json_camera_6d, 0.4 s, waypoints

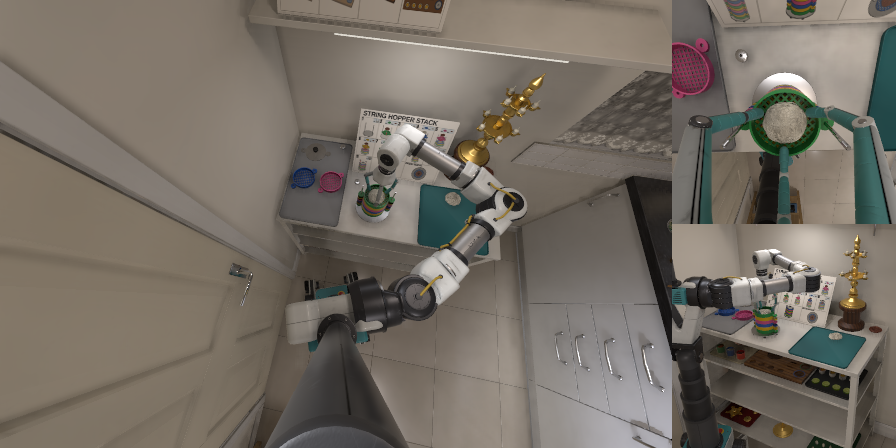R 177 -127 970, 0 33 94, 74 64 -23, 74, tips 0 -42 199, 38 22 200, -38 22 199. Base. Camera 1014, 0 -33 -94
{"arm": {"position": [0.177, -0.127, 0.970], "rotation": [0.675, -0.697, 0.242, 0.738, 0.636, -0.225], "gripper": 0.074, "thumb": [0.000, -0.042, 0.199], "index": [0.038, 0.022, 0.200], "middle": [-0.038, 0.022, 0.199]}, "base": [0.000, 0.000, 0.000]}

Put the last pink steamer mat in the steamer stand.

{"arm": {"position": [0.177, -0.131, 0.958], "rotation": [0.675, -0.697, 0.242, 0.738, 0.636, -0.226], "gripper": 0.077, "thumb": [0.000, -0.042, 0.199], "index": [0.039, 0.023, 0.200], "middle": [-0.039, 0.023, 0.199]}, "base": [0.000, 0.000, 0.000]}
